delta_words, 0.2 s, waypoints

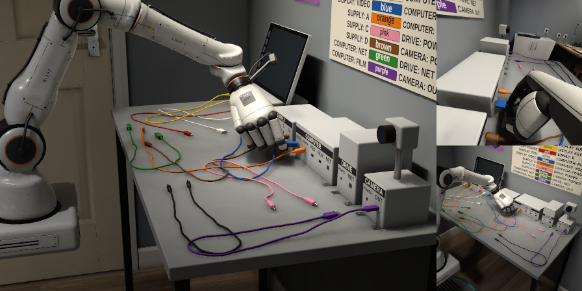R 163 504 1502, 46 89 0, 6 -3 -100, 0, tips 24 55 153, 27 72 155, 9 63 90, -14 59 80, -31 59 72. Base. Camera 1327, 0 31 95, 100 1 0

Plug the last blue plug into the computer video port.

R right 6 tipaway 0t503519491i504481488m500501499r499502499l501500500 B500500500
